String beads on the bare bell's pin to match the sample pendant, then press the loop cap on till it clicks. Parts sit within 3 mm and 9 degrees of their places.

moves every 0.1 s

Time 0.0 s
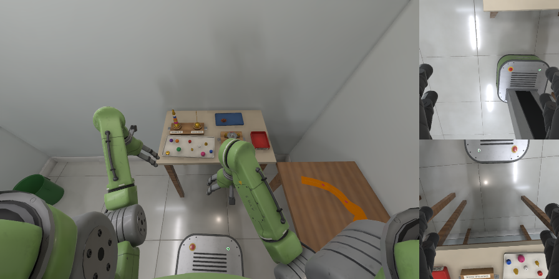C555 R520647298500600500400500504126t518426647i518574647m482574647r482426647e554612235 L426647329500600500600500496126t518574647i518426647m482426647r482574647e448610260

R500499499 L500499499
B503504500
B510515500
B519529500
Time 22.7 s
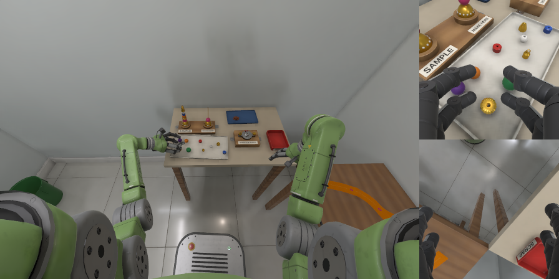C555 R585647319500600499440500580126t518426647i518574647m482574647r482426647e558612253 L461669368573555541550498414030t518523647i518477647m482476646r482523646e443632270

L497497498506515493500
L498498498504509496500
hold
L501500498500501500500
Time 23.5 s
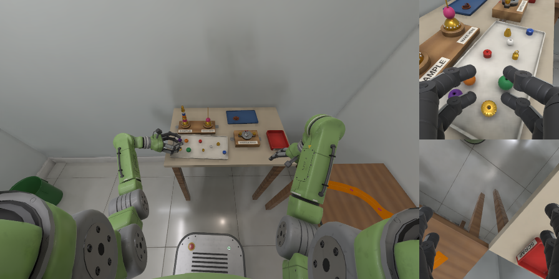C555 R585647319500600499440500580126t518426647i518574647m482574647r482426647e558612252 L460669368582547533537501407030t518523647i518477647m482476646r482523646e439631276

L501512499
L501515499
L500516499
L500514498
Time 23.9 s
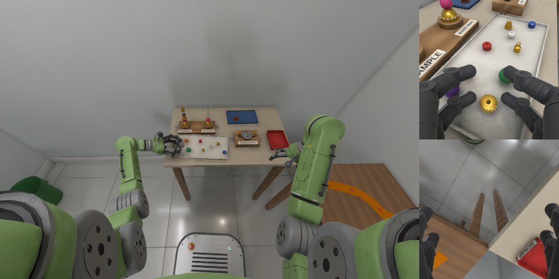C555 R585647319500600499440500580126t518426647i518574647m482574647r482426647e558612252 L461675367582547533537501407030t518523647i518477647m482476646r482523646e439631277

L500509499
L500505499
hold
L501499499
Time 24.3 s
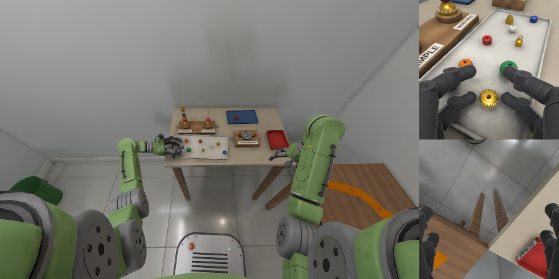C555 R585647319500600499440500580126t518426647i518574647m482574647r482426647e558612252 L461678367582547533537501407030t518523647i518477647m482476646r482523646e439632277

hold
L500499499
hold
Lt500494500i500506500m500505500r500495500
L500500499t500488500i500512500m500511500r500489500
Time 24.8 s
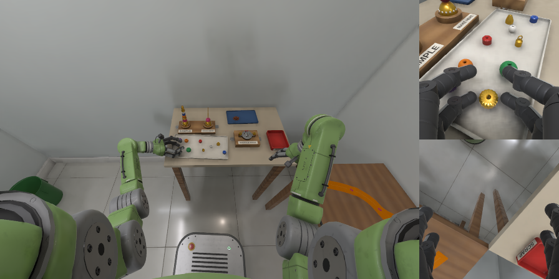C555 R585647319500600499440500580126t518426647i518574647m482574647r482426647e558612252 L461678367582547533537501407026t518521647i518479647m482478647r482522646e439632277

L500501499t500488500i500512500m500512500r500489500
Lt500498499i500504498m500503499r500496499
Lt500500499i500503498m500504498r500494498
Lt500501499
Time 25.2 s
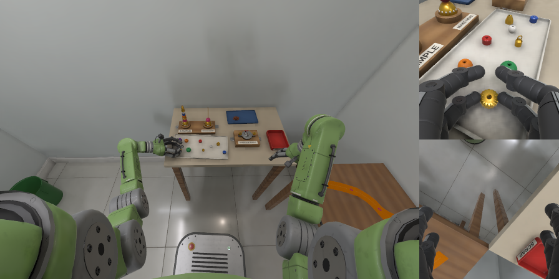C555 R585647319500600499440500580126t518426647i518574647m482574647r482426647e558612253 L461678368582547533537501407011t518514646i518487645m482483646r482519647e438632277

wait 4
L500500499500500500500
hold
hold
L500489499
L501476500
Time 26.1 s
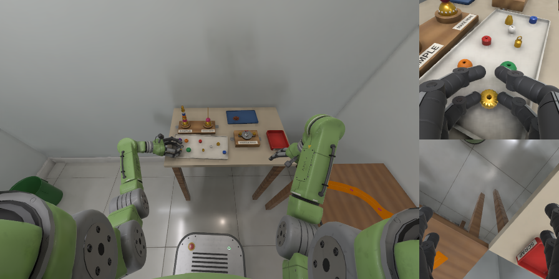C555 R585647319500600499440500580126t518426647i518574647m482574647r482426647e558612252 L461676367582547533537500407009t518514646i518488645m482483646r482518647e439631277

L505463505500498500500r500495498
L511455510500495500500
L520455518500491500500
L527460525500488500500
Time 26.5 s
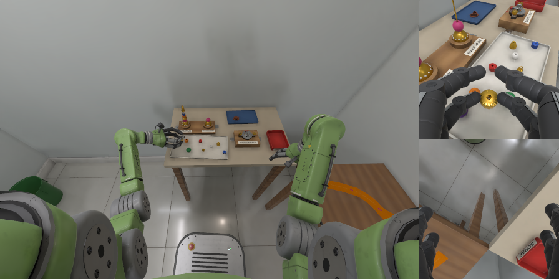C555 R585647319500600499440500580126t518426647i518574647m482574647r482426647e558612253 L465659372579548539545500410009t518514646i518488645m482482646r482518646e442630275

L530464530501486500500
L530466531501485499500
L531466531501484499500
L531467531501484500500e515496508
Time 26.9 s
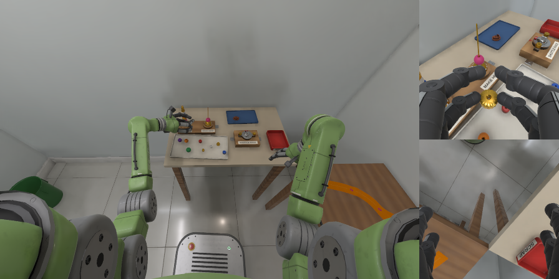C555 R584647319500600499440500580126t518426647i518574647m482574647r482426647e558612252 L478644386569547555563500422009t518513646i518488645m482482646r482518646e448628276

L533470533501485500500e516494514
L534476535500486500500e517491519
L534488536500489500500
L533498534501493500500
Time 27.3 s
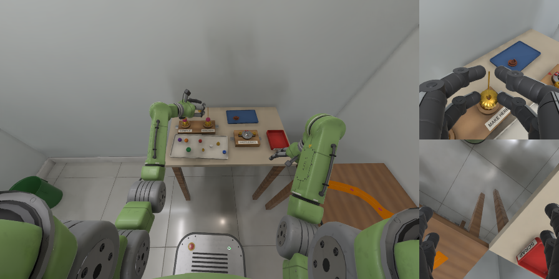C555 R584647319500600499440500580126t518426647i518574647m482574647r482426647e558611253 L492634402557547567577500436009t518513646i518488645m482482646r482518646e454623285

L526504526501496500500
L517504518
L507503508
hold
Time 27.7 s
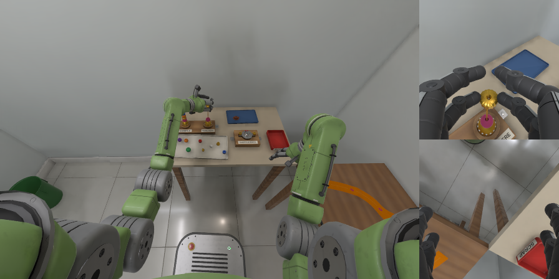C555 R584647319500600499440500580126t518426647i518574647m482574647r482426647e557611252 L501635410554547570579500438009t518513646i518488645m482482646r482518646e458620291

hold
L499500499
hold
hold
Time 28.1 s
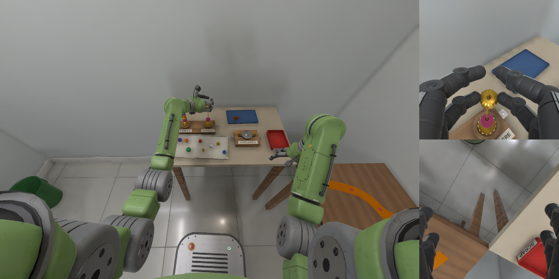C555 R584647319500600499440500580126t518426647i518574647m482574647r482426647e558611252 L501636411554547570579500438009t518513646i518488645m482482646r482518646e458620291

hold
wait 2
L499499500
L499500500
L499503500
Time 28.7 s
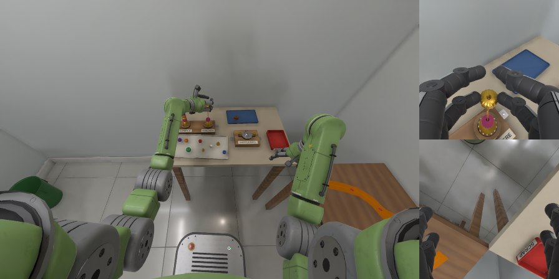C555 R584647319500600499440500580126t518426647i518574647m482574647r482426647e558611252 L500636411554547570579500438009t518513646i518488645m482482646r482518646e458620291

L500506499
L500511499
L500516499
L499524499
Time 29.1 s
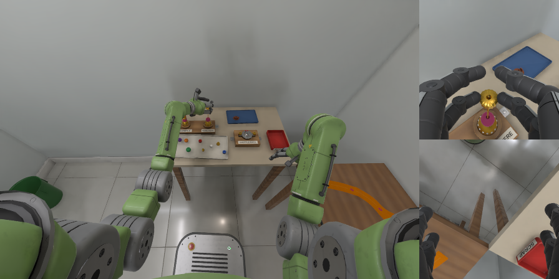C555 R584647319500600499440500580126t518426647i518574647m482574647r482426647e558611252 L501641411554547570579500438009t518513646i518488645m482482646r482518646e458621291

L499529499
L499532499
L500530499
L500523499
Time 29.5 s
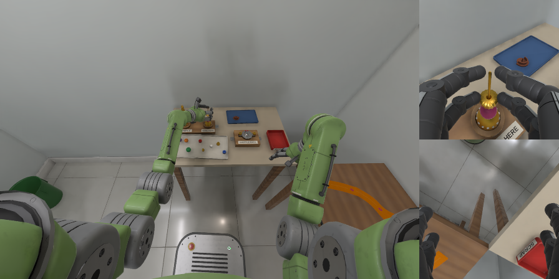C555 R584647319500600499440500580126t518426647i518574647m482574647r482426647e558611252 L500654411554547570579500438009t518513646i518488645m482482646r482518646e458624290

L499516499
L499507499
L500502498
hold
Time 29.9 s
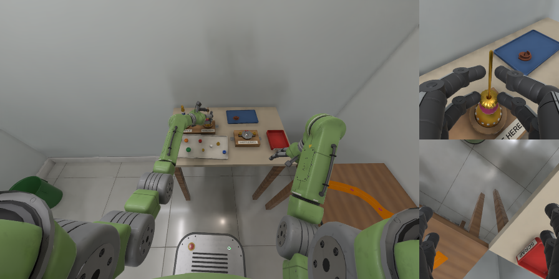C555 R584647319500600499440500580126t518426647i518574647m482574647r482426647e558611252 L500659411554547570579500438009t518513646i518488645m482482646r482518646e458625290

hold
hold
hold
hold
hold
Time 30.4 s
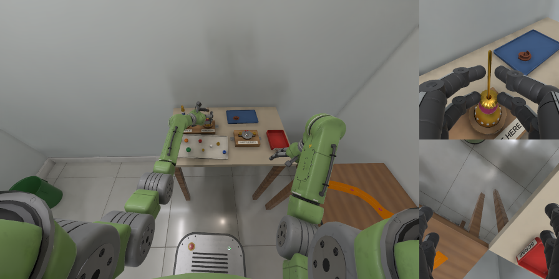C555 R584647319500600499440500580126t518426647i518574647m482574647r482426647e558611252 L501659411554547570579500438009t518514646i518488645m482482646r482518646e458625290

hold
Lt500501500m500504499r500496499
Lt500504500i500495500m500500499r500500499
Lt500510501i500489501m500495500r500505500
Lt500511501i500487501m500492500r500507500
Lr500507500
hold
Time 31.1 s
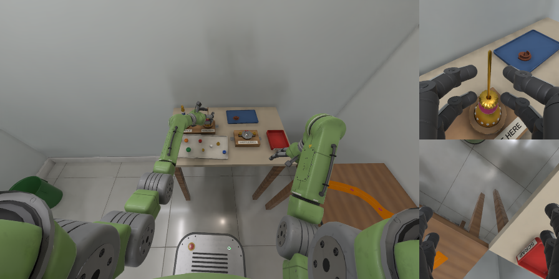C555 R584647319500600499440500580126t518426647i518574647m482574647r482426647e558611252 L501659411554547570579500438031t518524647i518477646m482476647r482524646e458625290

Lr500502500
hold
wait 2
L493498491t500499500m500501500
L485497482t500496499i500505499m500506499r500495499
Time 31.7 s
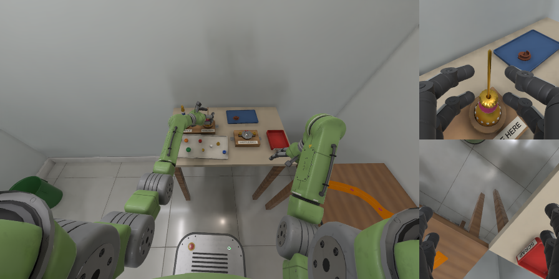C555 R584647319499600499440500580126t518426647i518574647m482574647r482426647e558611252 L499658410554547570579500438034t518525647i518475646m482474647r482526646e458625289

L477498471499502501500t500498500i500502500m500502500r500498500
L471497465499505501500t500497499i500503499m500503499r500497499
L466500466498510502500t500494498i500507498m500507498r500493498
L465503471497516503500t500500501i500500501m500500501r500500501
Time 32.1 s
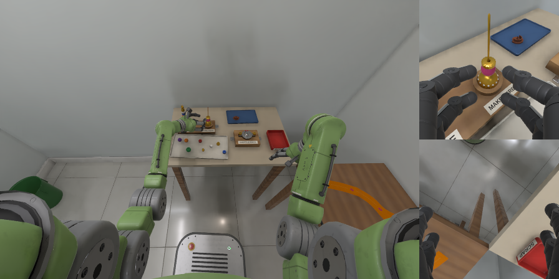C555 R584647319499600500440500580126t518426647i518574647m482574647r482426647e558611253 L488658397558549565574501433027t518521646i518479645m482479646r482522645e453630279

L467505474497518504500t500502501
L468506476497519504500m500496501
L469509476497518503500m500498500
L472513478497516503500i500499500
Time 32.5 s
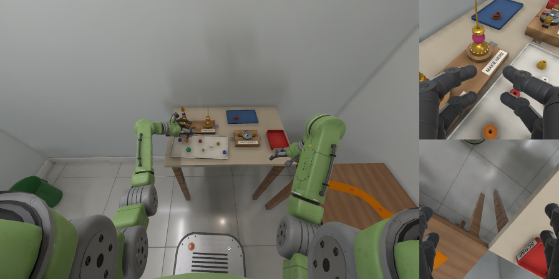C555 R584647319499600499440500580126t518426647i518574647m482574647r482426647e558611252 L474661385570555546554501416029t518523647i518478647m482477647r482523647e446628280

L482517485498511502500
L492517493499505501500
L498511497
hold
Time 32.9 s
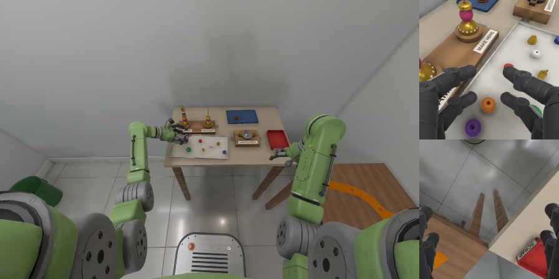C555 R585647319500600499440500580126t518426647i518574647m482574647r482426647e558611252 L470668381573557538546500411030t518523647i518477647m482477647r482523647e443628283

hold
hold
hold
L500509500
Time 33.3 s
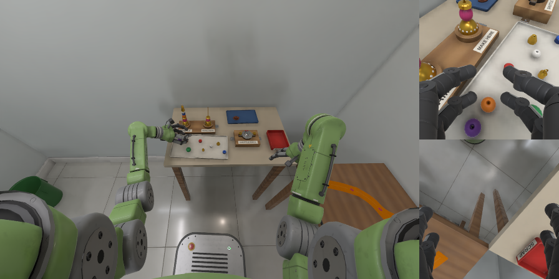C555 R585647319500600499440500580126t518426647i518574647m482574647r482426647e558611252 L469668381573557538546501411030t518523647i518477647m482477647r482523647e443628283

L500517500
L500518499
L500514499500500501500
L500508498
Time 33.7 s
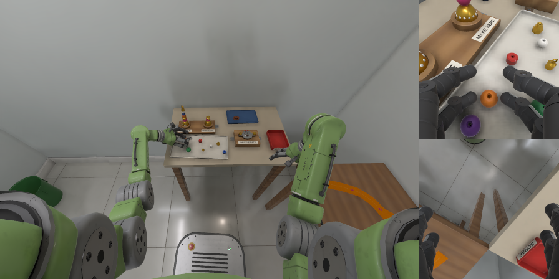C555 R585647319500600499440500580126t518426647i518574647m482574647r482426647e558611252 L470676381573558537545500411030t518523647i518477647m482477647r482523647e443628283

L500501499
hold
hold
L500500499t500497500i500503500m500503500r500497500
Lt500491500i500509500m500508500r500491500
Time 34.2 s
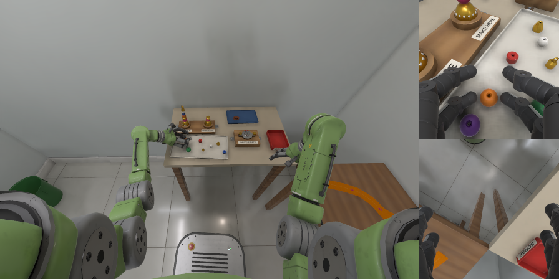C555 R585647319500600499440500580126t518426647i518574647m482574647r482426647e558611252 L469676381573558537546501411028t518522647i518478647m482478647r482522647e443629283

L501500499t500488500i500512500m500512500r500488500
Lt500497499i500505499m500504499r500495499
Lt500499499i500504498m500504498r500495498
L500500499i500501498
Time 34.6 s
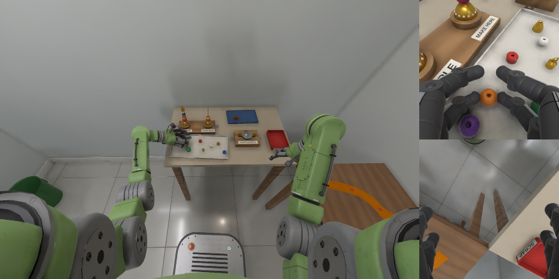C555 R585647319500600499440500580126t518426647i518574647m482574647r482426647e558611252 L470676381573558537546501411012t518515646i518487646m482482647r482517647e443629283

hold
hold
hold
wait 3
L500488499
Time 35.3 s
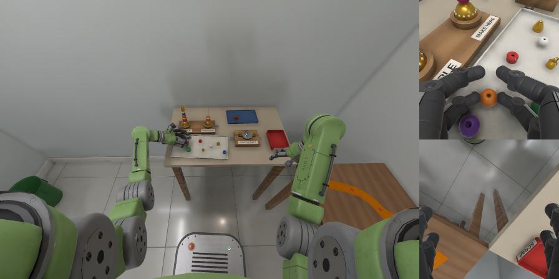C555 R585647319500600499440500580126t518426647i518574647m482574647r482426647e558611252 L470676381573558537546501411011t518515646i518487645m482482646r482517647e443629284

L501475500
L504461503500497500500
L509453507500494499500
L516451512500491500500
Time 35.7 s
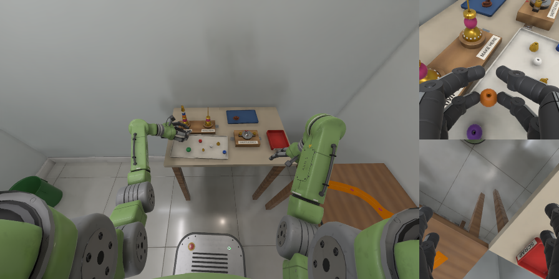C555 R585647319500600499440500580126t518426647i518574647m482574647r482426647e558611252 L472661383571557541550500413011t518515646i518487645m482482646r482517647e444627282

L522453518500488500500
L526455522500485500500
L527458524501484500500
L529461526501485499500
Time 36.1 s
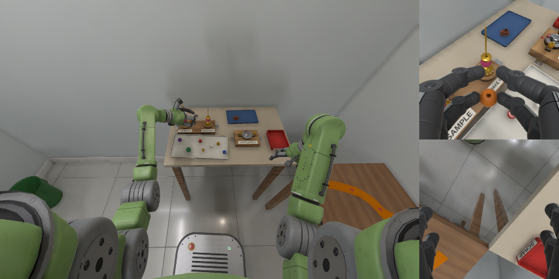C555 R584647319500600499440500580126t518426647i518574647m482574647r482426647e558611252 L482642393561558555567501425011t518515646i518487645m482482646r482517647e450623283

L532467528501486499500
L534481530500489500500
L534494531500492500500
L528502525
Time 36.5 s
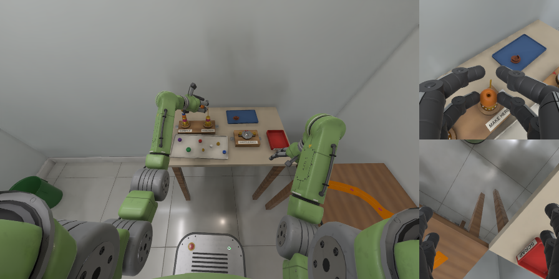C555 R584647319500600499440500580126t518426647i518574647m482574647r482426647e558611253 L496633406551558564578500437011t518515646i518487645m482482646r482517647e457617292

L519504516
L508503507
hold
L499500498
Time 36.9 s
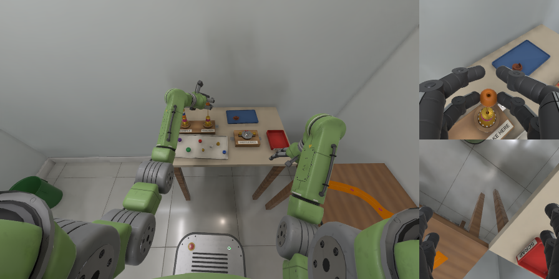C555 R584647319500600499440500580126t518426647i518574647m482574647r482426647e558611252 L501634411551557564579500438011t518515646i518487645m482482646r482517647e460615295

hold
hold
hold
hold
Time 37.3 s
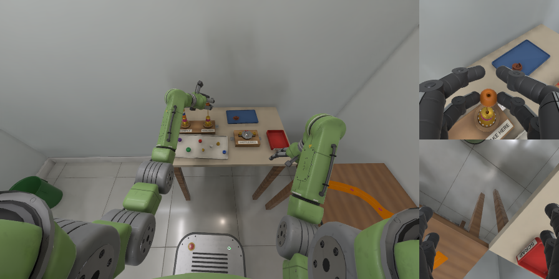C555 R584647319500600499440500580126t518426647i518574647m482574647r482426647e558611252 L501635411551557564579500438011t518515646i518487645m482482646r482517647e460615295

hold
L499500499
L499501500
L499503500
L500506500
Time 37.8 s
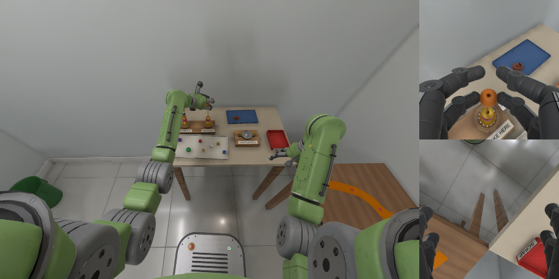C555 R584647319500600499440500580126t518426647i518574647m482574647r482426647e558611252 L501636411551557564579500438011t518515646i518487645m482482646r482517647e460615296

L500514499
L500522499
L499531499
L499536499
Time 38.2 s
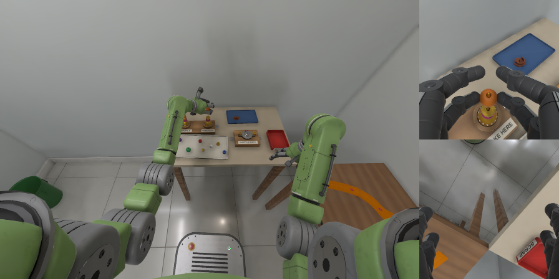C555 R584647319500600499440500580126t518426647i518574647m482574647r482426647e558611252 L501645412551557564579500438011t518515646i518487645m482482646r482517647e460618295

L499531499
L499522499
L500511498
L500503498
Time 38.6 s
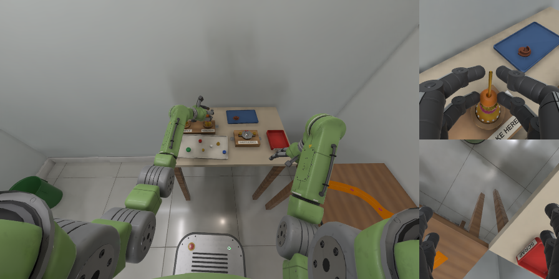C555 R584647319500600499440500580126t518426647i518574647m482574647r482426647e558611252 L501656411551557564579500438011t518515646i518487645m482482646r482517647e460620294

hold
hold
hold
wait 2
Lt500501500i500499500r500496498
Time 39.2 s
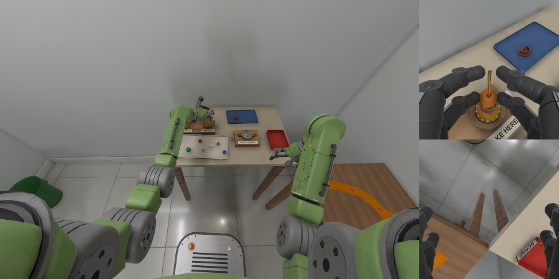C555 R584647319500600499440500580126t518426647i518574647m482574647r482426647e558611252 L501656411551557564579500438011t518515646i518487645m482482646r482517647e460620294

Lt500504500i500495501m500500499r500500499
Lt500508500i500490501m500495500r500505499
Lt500509501i500489502m500493501r500507500
Li500491501m500493501r500507500
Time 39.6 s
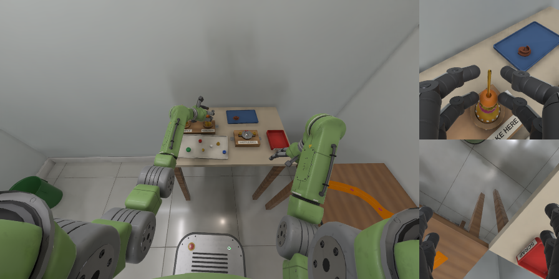C555 R584647319500600499440500580126t518426647i518574647m482574647r482426647e558611252 L501656411551557564579500438026t518522646i518480646m482479646r482521646e460620294

Lm500496501
hold
hold
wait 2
L493498491t500496500i500504500m500504500r500496500
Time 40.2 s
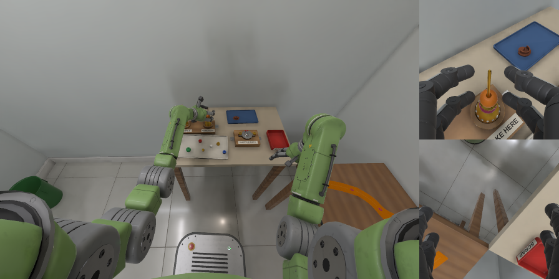C555 R584647319500600499440500580126t518426647i518574647m482574647r482426647e558611252 L501656411551557564579500438034t518525647i518475647m482475647r482525646e460620294

L487497482t500496499i500504499m500505498r500496499
L484497471t500493498i500509498m500511497r500491498
L486498462t500499500i500502500m500502500r500498500
L501502459500506500500t500498500i500503500m500503500r500497500
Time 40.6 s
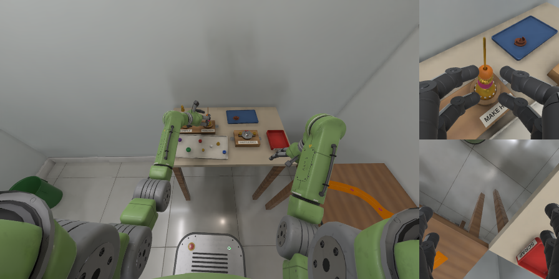C555 R584647319499600499440500580126t518426647i518574647m482574647r482426647e558611252 L495655400550557565579500438022t518519646i518481645m482482645r482519645e457626282

L518504461500513500500t500502501i500498501m500497501r500502501
L525505467500517500500r500501501
L524505472500518500500
L522505475500519500500
